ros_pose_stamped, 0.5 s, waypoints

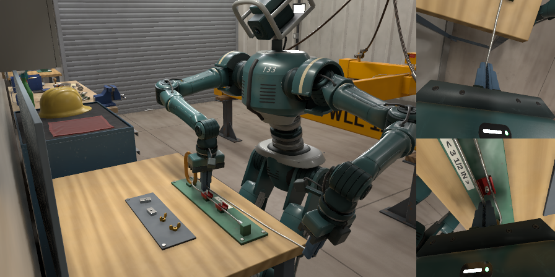R 377 37 36, -1 -11 -99, 98 -19 1, 3. L 419 511 70, 3 -36 -93, -100 5 -5, 4. Base. Camera 981 945 558, -54 -79 -31, -82 57 -2
right_pose: {position: {x: 0.3774, y: 0.0369, z: 0.0356}, orientation: {x: 0.772, y: 0.633, z: -0.040, w: 0.039}}
right_gripper: {position: 0.0035}
left_pose: {position: {x: 0.4187, y: 0.5109, z: 0.0698}, orientation: {x: 0.676, y: -0.715, z: 0.143, w: 0.112}}
left_gripper: {position: 0.0035}
base: {forward: 0.0000, left: 0.0000, turn_left: 0.000}

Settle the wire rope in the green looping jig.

right_pose: {position: {x: 0.3828, y: 0.0333, z: 0.0281}, orientation: {x: 0.772, y: 0.633, z: -0.041, w: 0.040}}
right_gripper: {position: 0.0000}
left_pose: {position: {x: 0.4270, y: 0.5153, z: 0.0312}, orientation: {x: 0.667, y: -0.719, z: 0.135, w: 0.139}}
left_gripper: {position: 0.0000}
base: {forward: -0.0002, left: 0.0001, turn_left: 0.000}
